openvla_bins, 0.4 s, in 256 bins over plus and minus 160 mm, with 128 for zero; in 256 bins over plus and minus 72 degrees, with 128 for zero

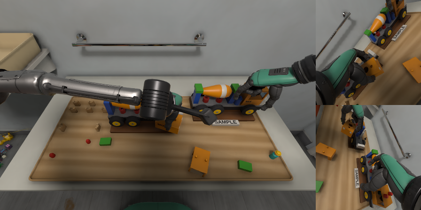R 303 -11 464, 1 64 77, -84 -41 35, 47, tips 15 5 124, 15 89 125, 7 44 74, -10 40 66, -22 40 59. L 45 47 468, 0 65 76, -36 71 -61, 50, tips 15 -14 124, 24 -79 125, 6 -79 125, -10 -43 56, -22 -42 51. Base. Head 0 43. Camera 1292, 0 -64 -77

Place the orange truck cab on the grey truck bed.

128 128 128 128 128 128 124 128 128 128 128 128 128 128 128 128 128 128 128 128 128 128 131 80 168 128 111 107 94 129 125 127 128 128 128 128 128 128 128 128 128 128 128 128 128 128 128 128 128
